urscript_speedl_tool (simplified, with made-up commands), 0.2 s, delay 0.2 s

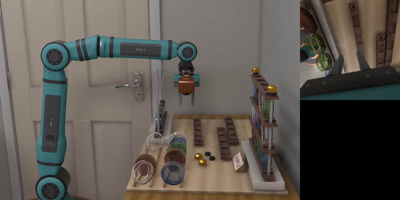R 147 416 1682, -1 100 1, 100 1 -10, 41. Camera 560, -1 23 97, 100 3 0

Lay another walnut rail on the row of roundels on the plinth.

speedl(in_tool([-0.012, 0.022, 0.054, 0.00, 0.00, 0.00]), a=5)
rq_move(161)
